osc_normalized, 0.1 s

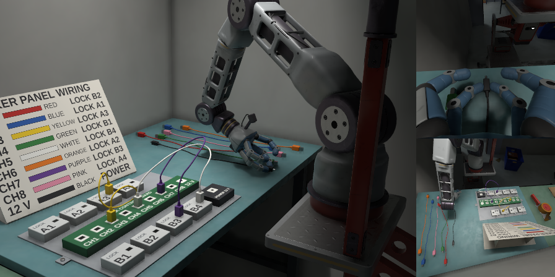R 586 -245 22, -86 2 -51, 3 100 -1, 47, tips 18 -31 130, 18 32 130, -18 14 145, -18 -11 144. Base. Camera 50 986 533, 50 -81 -31, -85 -53 1

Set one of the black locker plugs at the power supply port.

[0.030, -0.006, 0.063, -0.054, -0.057, 0.126, 0.27, 0.000, 0.000, 0.000, 0.000, 0.000, 0.000, 0.000, -0.008, 0.000, 0.000, 0.000, 0.000, 0.000, 0.000, 0.000]
